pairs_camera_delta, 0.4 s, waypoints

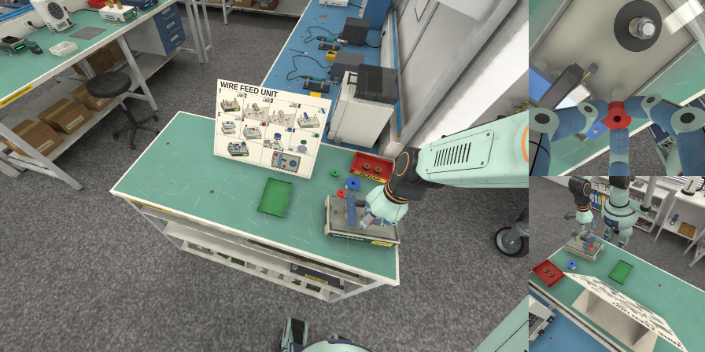R 309 128 625, 0 57 82, 7 82 -57, 18, tips 0 -17 146, 16 7 146, -13 10 145. Base. Camera 1525, 0 -58 -82

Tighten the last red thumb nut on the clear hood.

position x=+0 y=+0 z=+0 rotation rx=-0.1 ry=+0.3 rz=+0.4 grip=+6 thumb thumb_x=+0 thumb_y=-4 thumb_z=+0 index index_x=+4 index_y=+2 index_z=+0 middle middle_x=-3 middle_y=+2 middle_z=+0 | base forward=-1 left=+0 turn_left=+0.0
